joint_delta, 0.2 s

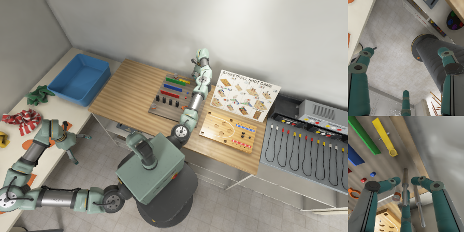R joints 96 73 -109 32 -111 103 -128, 360 -768 119, -1 0 -100, -59 -81 0, 28, tips 0 -22 147, 19 11 147, -19 11 147. L joints 120 47 -92 115 -105 123 -63, 399 212 329, 0 0 -100, 0 -100 0, 142, tips 0 82 147, 71 -41 147, -71 -41 147. Torso joints 427. Base. Camera -207 76 1277, 34 -34 -87, -71 -71 0

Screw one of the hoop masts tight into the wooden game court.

R477500509501518480509501t500500500i500500500m500500500 L500501500500500500500500 B500500500
